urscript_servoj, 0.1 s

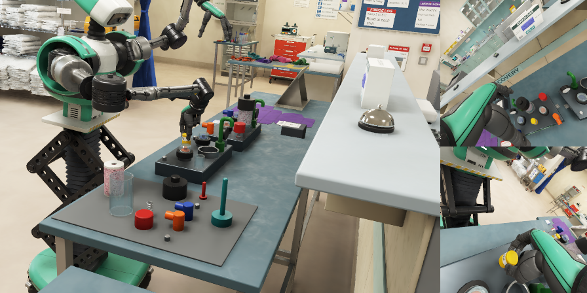R joints 88 39 -86 95 120 -76 -72, 422 -50 107, -1 1 -100, -54 84 1, 24, tips 15 28 124, 24 67 125, 6 67 125, -10 42 56, -22 42 51. L joints 117 60 -59 107 87 -109 44, 426 252 447, 0 0 -100, -100 0 0, 96, tips 15 12 123, 21 -106 124, 4 -106 125, -13 -107 122, -28 -104 102. Torso joints 273. Base. Camera 818 -1459 575, -18 93 -33, 97 21 8
servoj([1.5353, 0.6891, -1.5073, 1.6514, 2.0893, -1.3259, -1.2613]) # right
rq_move(191) # right
set_thumb([0.015, 0.028, 0.124]) # right
set_index([0.024, 0.067, 0.125]) # right
set_middle([0.006, 0.067, 0.125]) # right
set_ring([-0.010, 0.042, 0.056]) # right
set_little([-0.022, 0.042, 0.051]) # right
servoj([2.0385, 1.0487, -1.0354, 1.8616, 1.5185, -1.8960, 0.7662]) # left
rq_move(0) # left
set_thumb([0.015, 0.012, 0.123]) # left
set_index([0.021, -0.106, 0.124]) # left
set_middle([0.004, -0.106, 0.125]) # left
set_ring([-0.013, -0.107, 0.122]) # left
set_little([-0.028, -0.104, 0.102]) # left
set_torso([0.273])
set_base([0.000, 0.000, 0.0000])

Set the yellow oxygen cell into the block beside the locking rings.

servoj([1.5173, 0.6864, -1.5092, 1.6418, 2.0862, -1.3194, -1.2745]) # right
rq_move(230) # right
set_thumb([0.017, 0.048, 0.118]) # right
set_index([0.022, 0.057, 0.123]) # right
set_middle([0.005, 0.056, 0.122]) # right
set_ring([-0.010, 0.041, 0.057]) # right
set_little([-0.021, 0.041, 0.051]) # right
set_base([0.000, 0.000, 0.0002])
